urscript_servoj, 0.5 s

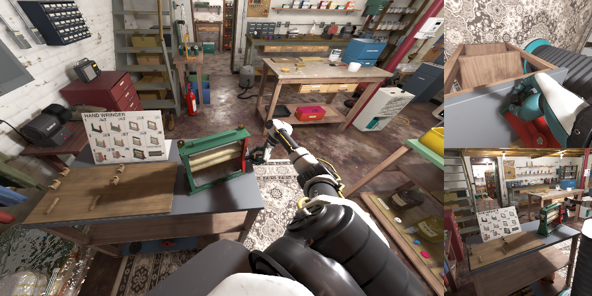R joints 19 53 67 80 -94 148, 430 -518 46, 66 51 -55, -69 14 -71, 20, tips 18 30 124, 25 64 125, 5 65 125, -10 43 56, -22 42 51. Torso joints 346. Base. Head -35 43. Camera 76 -54 674, 57 -41 -71, -57 -82 2
servoj([0.3234, 0.9244, 1.1612, 1.3980, -1.6459, 2.5883])
rq_move(203)
set_thumb([0.018, 0.030, 0.124])
set_index([0.025, 0.064, 0.125])
set_middle([0.005, 0.065, 0.125])
set_ring([-0.010, 0.043, 0.056])
set_little([-0.022, 0.042, 0.051])
set_torso([0.346])
set_base([0.000, 0.000, 0.0000])
set_head([-0.6068, 0.7585])

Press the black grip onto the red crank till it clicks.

servoj([0.3309, 0.9247, 1.1454, 1.3968, -1.6484, 2.5776])
rq_move(242)
set_thumb([0.023, 0.066, 0.106])
set_index([0.021, 0.044, 0.118])
set_middle([0.005, 0.046, 0.116])
set_little([-0.021, 0.041, 0.052])
set_base([0.000, 0.000, 0.0001])
set_head([-0.6057, 0.7588])
